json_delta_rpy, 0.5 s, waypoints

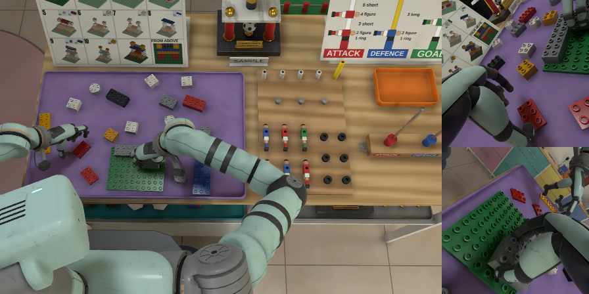R 384 -38 836, 2 1 -100, 2 100 2, 42, tips 12 12 105, 20 67 105, 6 67 106. L 425 167 848, -10 -14 -99, -80 60 -1, 37, tips 13 -6 95, 13 -73 96, 5 -37 62. Base. Camera 19 -237 1949, 35 0 -94, 1 -100 0

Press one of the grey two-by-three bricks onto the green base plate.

{"right": {"position": {"x": 0.3, "y": -0.2, "z": -5.6}, "grip": 0.34, "thumb": {"thumb_x": 2.2, "thumb_y": 21.0, "thumb_z": -4.6}, "index": {"index_x": -0.9, "index_y": -10.7, "index_z": -1.5}, "middle": {"middle_x": -0.2, "middle_y": -10.4, "middle_z": -2.5}}, "left": {"position": {"x": 0.0, "y": -0.2, "z": 0.0}, "rotation": {"roll": 0.2, "pitch": -0.1, "yaw": 0.5}, "grip": 0.45, "thumb": {"thumb_x": 0.1, "thumb_y": 0.4, "thumb_z": -0.2}, "index": {"index_x": 0.0, "index_y": -0.1, "index_z": 0.0}}, "base": {"forward": -0.2, "left": 0.2, "turn_left": 0.0}}
